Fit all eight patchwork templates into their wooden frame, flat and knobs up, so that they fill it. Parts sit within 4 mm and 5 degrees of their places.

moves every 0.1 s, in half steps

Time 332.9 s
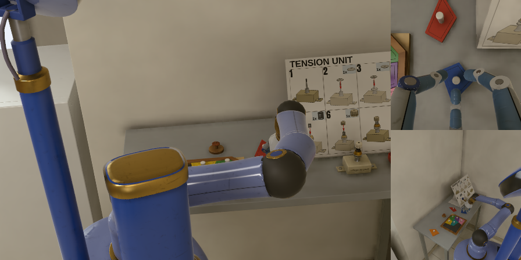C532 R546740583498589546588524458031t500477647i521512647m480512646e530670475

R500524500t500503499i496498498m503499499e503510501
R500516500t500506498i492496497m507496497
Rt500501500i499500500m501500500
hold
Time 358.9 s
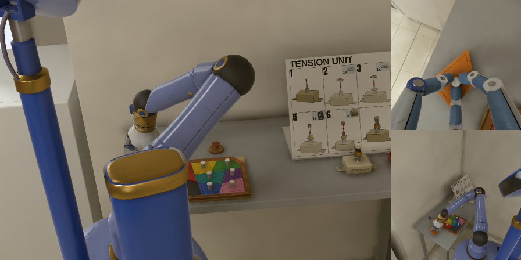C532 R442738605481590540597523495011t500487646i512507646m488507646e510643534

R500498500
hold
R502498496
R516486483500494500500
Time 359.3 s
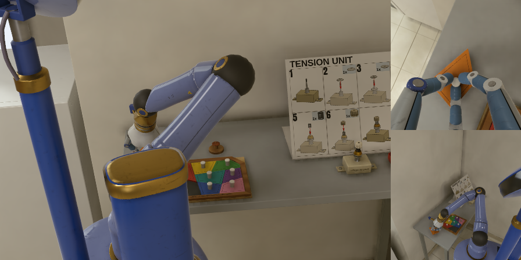C532 R443737604481590540597523496011t500487646i512507646m488506646e510643534

R534474467500488500500
R558470446500478500500e550510406
R574478429499472498500e566532382
R583486421499468498500e566554370
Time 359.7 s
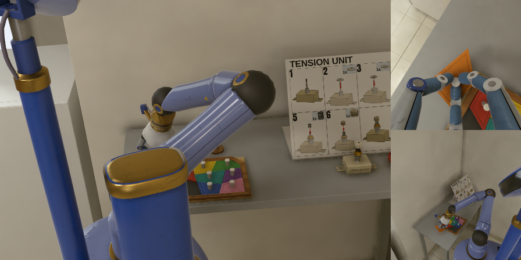C532 R455732592476590537597521511011t500487646i512507646m488506646e519645516

R583492421497466499500
R583500421497466499500
R579508423497468499500
R567518433497474499500
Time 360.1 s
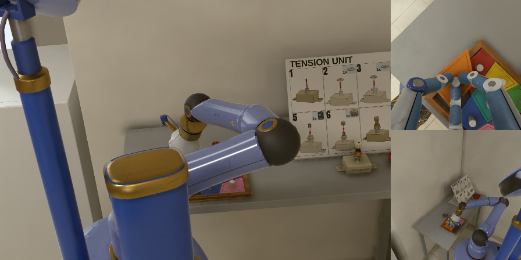C532 R470732578470590531593521531011t500487646i512507646m488506646e529659489

R551526450497480499500
R528532473497488499500
R511532491
R502520499
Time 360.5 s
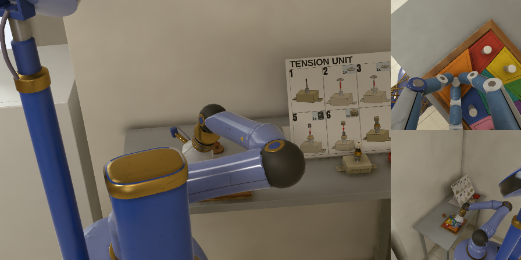C532 R477739571467590527589521539011t500487646i512507646m488506646e530667480

hold
hold
hold
R500504500
R501508502502498499500
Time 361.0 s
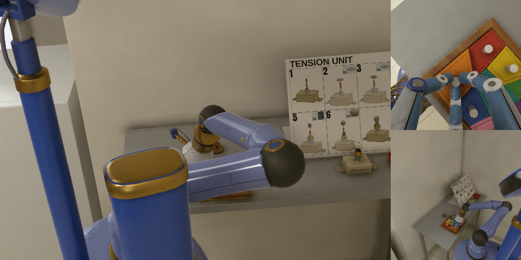C532 R477739571467590527590521539011t500487646i512507646m488506646e530667480

R501508502
R500506500
R498504501
R498504501
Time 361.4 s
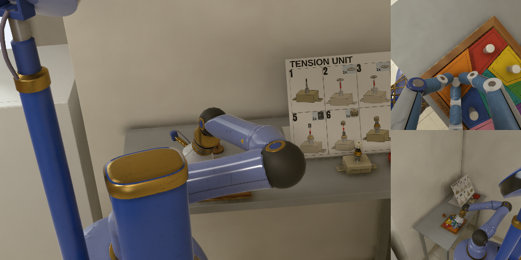C532 R477741571467590528589520540011t500487646i512507646m488506646e531668481

R500504500
R502504499i495496497
R502504499
R500504500
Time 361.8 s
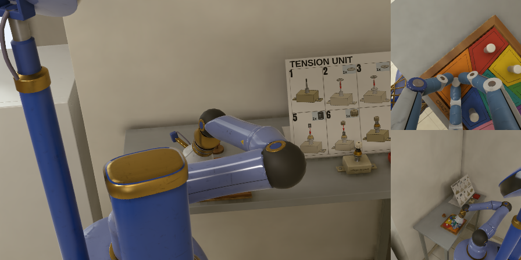C532 R478742571467590528589520540010t500487646i512506646m488506646e531668481

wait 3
Rt500502500i497498499m503499499
Rt500501500i499500500m501500500
Rt500499500i501500500m499500500
Rt500498500i501501500m498501500
Rt500497500i502501500m498501500
Ri502501500m498502500
Ri502501500m498501500
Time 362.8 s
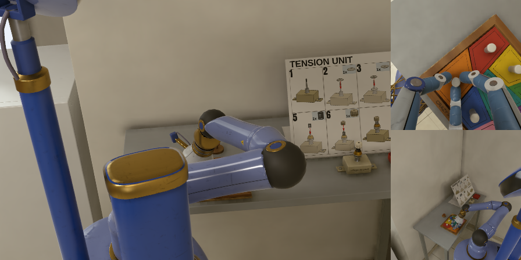C532 R477742571467590528589520540017t500483646i514508646m486508646e531668481

Rt500498500i502501500m498501500
Ri502501500
hold
R500496500
R500488500
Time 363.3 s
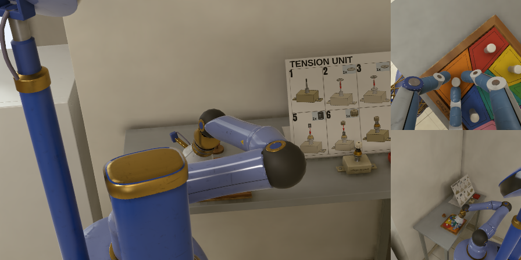C532 R477742571467590528589520540020t500482646i516509646m484509646e531668481

R502470499t500494500i505503500m495503500
R503446498t500489500i510506500m490506500
R509424495t500487500i511507500m488507500
R513406490m491505501
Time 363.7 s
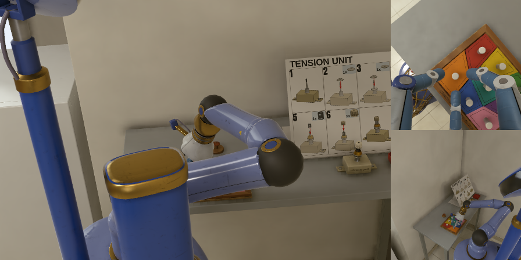C532 R479729570468590528589520540044t500470647i526515646m474514646e529664478

R518402487498500501500
R519408486
R516432488
R507466493
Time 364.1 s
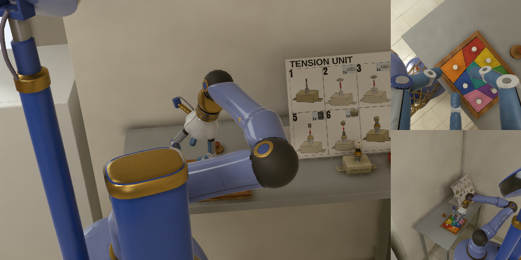C532 R482712567467590528589520540049t500467646i528516646m472516647e525660472

R503492498
hold
hold
hold
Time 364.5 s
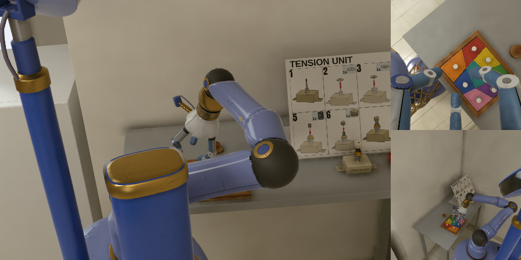C532 R482712567467590527589521540049t500467646i528516646m472516647e525660472

hold
hold
hold
hold
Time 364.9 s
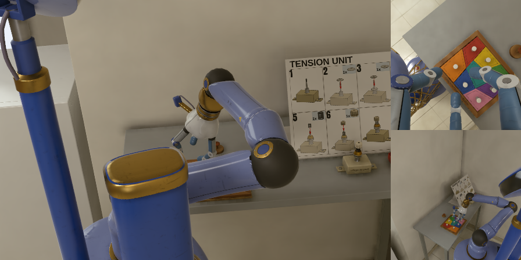C532 R482712567467590527589521540049t500467647i528516646m472516647e525660472

hold
hold
hold
hold
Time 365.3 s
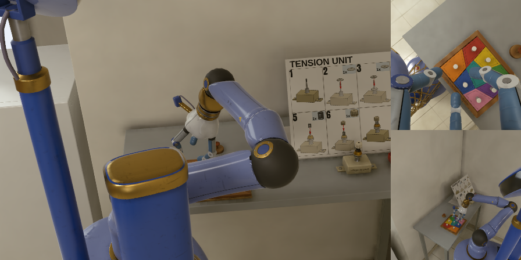C532 R482712567467590527589521540049t500467646i528516646m472516647e525660472

done
